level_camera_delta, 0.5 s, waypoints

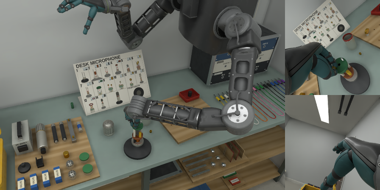R -251 380 926, -57 57 -59, -59 -79 -19, 96, tips 15 -12 123, 21 106 124, 4 106 125, -13 107 122. L -22 825 826, 0 100 -1, 30 -1 -95, 2, tips 16 -37 124, 24 -56 126, 6 -54 125, -10 -42 56. Base. Camera 1009, 1 62 78, 100 -2 0

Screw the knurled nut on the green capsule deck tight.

R500500500500500500500t500500500 L499500502501624499498t499490497i498508497m500504499r500499499 B500500500
